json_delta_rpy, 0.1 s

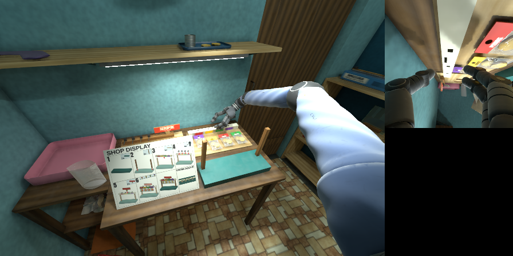R 997 -362 88, -7 76 -64, -100 -8 0, 64, tips 0 -44 177, 15 43 178, -15 43 178. Base. Head -11 37. Camera 145 -22 744, 78 -14 -61, -18 -98 0

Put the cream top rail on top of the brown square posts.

{"arm": {"position": {"x": -0.1, "y": -0.4, "z": -2.1}}}
